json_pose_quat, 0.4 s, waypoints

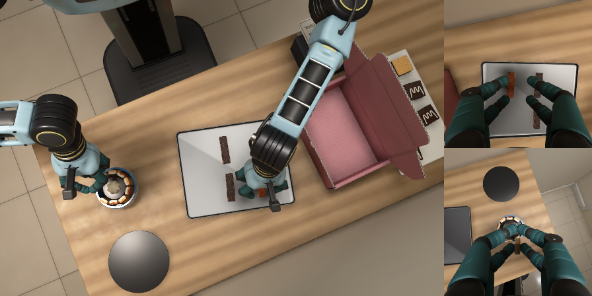R 430 -214 184, 35 -15 -93, -29 -96 4, 0, tips 19 -7 130, 19 6 130, -19 10 132, -19 -12 132. L 566 117 94, 23 -12 -96, -21 -97 7, 28, tips 19 22 131, 19 -22 131, -19 -22 131, -19 22 131. Base. Camera 572 14 1060, -12 6 -99, 36 93 1
{"right": {"position": [0.430, -0.214, 0.184], "rotation": [0.048, 0.971, -0.142, 0.186], "gripper": 0.000, "thumb": [0.019, -0.007, 0.130], "index": [0.019, 0.006, 0.130], "middle": [-0.019, 0.010, 0.132], "ring": [-0.019, -0.012, 0.132]}, "left": {"position": [0.566, 0.117, 0.094], "rotation": [0.048, 0.986, -0.102, 0.124], "gripper": 0.028, "thumb": [0.019, 0.022, 0.131], "index": [0.019, -0.022, 0.131], "middle": [-0.019, -0.022, 0.131], "ring": [-0.019, 0.022, 0.131]}, "base": [0.000, 0.000, 0.000]}

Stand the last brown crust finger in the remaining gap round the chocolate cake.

{"right": {"position": [0.434, -0.241, 0.172], "rotation": [0.063, 0.932, -0.284, 0.215], "thumb": [0.019, -0.006, 0.130], "index": [0.019, 0.003, 0.129], "middle": [-0.019, 0.003, 0.129], "ring": [-0.019, -0.004, 0.129]}, "left": {"position": [0.576, 0.125, 0.079], "rotation": [0.028, 0.976, -0.137, 0.169], "gripper": 0.027, "thumb": [0.019, 0.022, 0.132], "ring": [-0.019, 0.022, 0.132]}}
